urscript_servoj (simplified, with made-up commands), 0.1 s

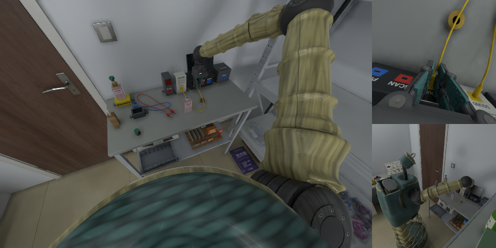R joints 123 36 29 84 -54 -57 20, 847 -380 51, 1 0 -100, -4 100 0, 12. Torso joints 623. Base. Head -20 52. Camera 122 -26 614, 58 -21 -79, -34 -94 0
servoj([2.1385, 0.6283, 0.4987, 1.4683, -0.9455, -0.9912, 0.3553])
rq_move(229)
set_torso([0.623])
set_base([0.000, 0.000, 0.0000])
set_head([-0.3474, 0.9079])

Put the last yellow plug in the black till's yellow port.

servoj([2.1399, 0.6287, 0.4961, 1.4700, -0.9459, -0.9925, 0.3583])
rq_move(192)
set_base([0.000, 0.000, -0.0011])
set_head([-0.3467, 0.9065])
